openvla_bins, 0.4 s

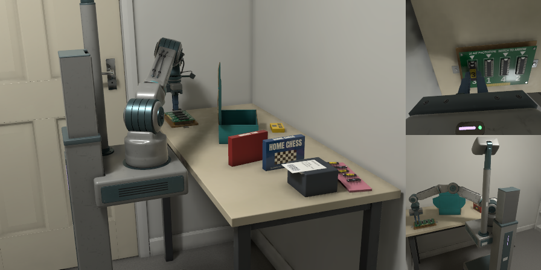R -129 -132 2345, 3 95 30, 29 28 -91, 13. Base. Camera 635, -3 -95 -30

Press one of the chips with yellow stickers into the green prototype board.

131 136 131 128 128 128 0 128 128 128
